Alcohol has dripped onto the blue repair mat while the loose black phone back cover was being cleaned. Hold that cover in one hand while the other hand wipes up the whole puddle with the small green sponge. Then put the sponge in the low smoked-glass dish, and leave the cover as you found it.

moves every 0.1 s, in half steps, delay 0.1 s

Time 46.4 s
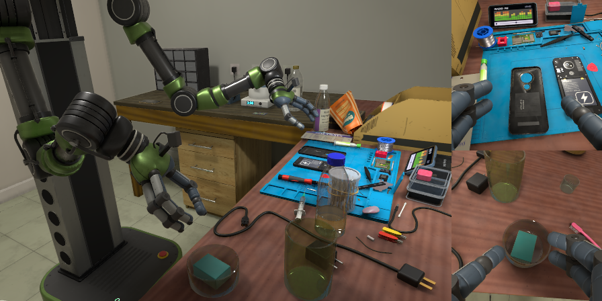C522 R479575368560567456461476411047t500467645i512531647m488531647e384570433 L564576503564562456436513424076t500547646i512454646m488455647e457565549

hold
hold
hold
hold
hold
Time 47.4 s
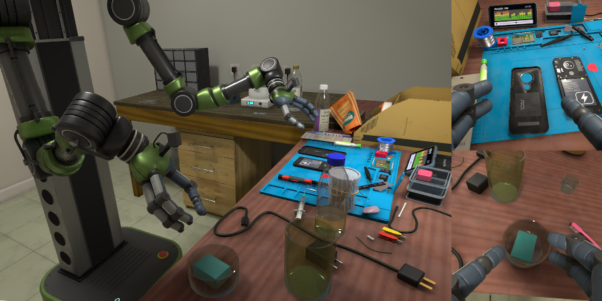C522 R479575368560567456461476411047t500467645i512531647m488531647e384570433 L564576503564562456436513424076t500547646i512454646m488455647e457565549

hold
hold
hold
hold
hold
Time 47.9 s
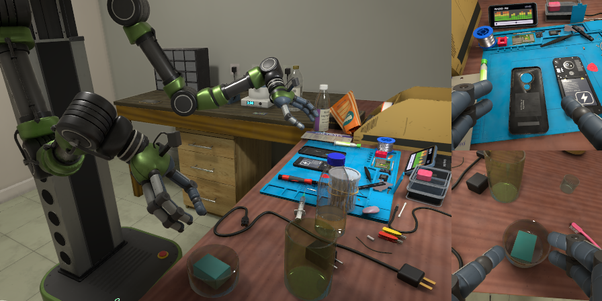C522 R479575368560567456461476411047t500467645i512531647m488531647e384570433 L564576503564562456436513424076t500547646i512454646m488455647e458565549

done
